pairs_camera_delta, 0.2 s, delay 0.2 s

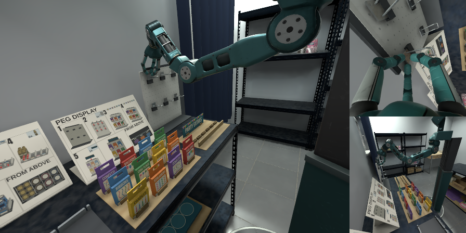R -139 -253 905, -25 76 60, -14 58 -80, 18, tips 0 -16 153, 14 8 153, -17 10 153. Base. Camera 462, -11 -92 -37

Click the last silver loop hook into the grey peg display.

position x=-2 y=-4 z=-1 rotation rx=+2.3 ry=-0.9 rz=+3.3 grip=-15 thumb thumb_x=+0 thumb_y=+5 thumb_z=-2 index index_x=-6 index_y=-3 index_z=-2 middle middle_x=+7 middle_y=-4 middle_z=-2 | base forward=+0 left=+0 turn_left=+0.0
